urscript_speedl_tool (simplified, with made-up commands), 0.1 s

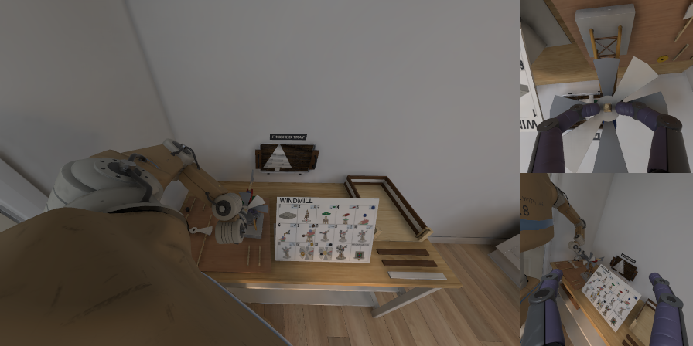R 447 268 -30, -63 7 77, 73 -30 62, 126, tips 0 -74 146, 0 74 147. L -57 587 441, 12 62 78, -99 0 15, 19, tips 0 20 131, 0 -16 131. Base. Head 48 41. Camera 814, 0 66 75, 100 0 0

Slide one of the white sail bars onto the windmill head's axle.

right: speedl(in_tool([0.000, 0.000, 0.000, 0.00, 0.00, 0.00]), a=5)
right: rq_move(0)
right: set_thumb([0.000, 0.000, 0.000])
right: set_index([0.000, 0.000, 0.000])
left: speedl(in_tool([0.000, 0.000, 0.000, 0.00, 0.00, 0.00]), a=5)
left: rq_move(194)
left: set_thumb([0.000, 0.031, 0.001])
left: set_index([0.000, -0.041, 0.001])
set_base([0.000, 0.000, 0.00])
set_head([0.00, 0.00])
